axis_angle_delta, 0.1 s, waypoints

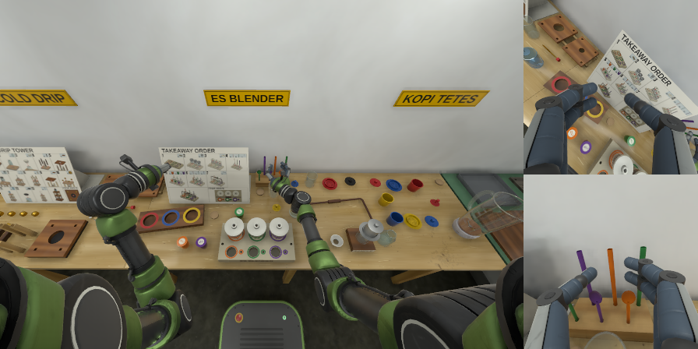R 736 -75 167, 99 9 -7, 9 -100 0, 38, tips 0 -28 146, 12 27 147, -12 27 147. L 522 364 366, 64 25 -73, 59 -77 25, 38, tips 0 28 145, 12 -27 146, -12 -27 146. Base. Head 0 52. Camera 108 1 896, 62 0 -78, 0 -100 0

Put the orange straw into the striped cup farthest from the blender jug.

right position: 3.4 0.2 -0.2; rotation: 0.22 0.50 -0.84 0.3; gripper: 2.0; thumb: 0.0 1.0 0.0; index: 0.0 -0.9 0.0; middle: 0.0 -1.0 0.0
left position: 0.1 0.0 0.0; rotation: -0.30 0.93 -0.18 0.3; gripper: 7.2; thumb: 0.0 1.8 0.0; index: 0.0 -1.7 0.0; middle: 0.0 -1.8 0.0
base: 0.0 0.0 0.0
head: 0.2 0.1
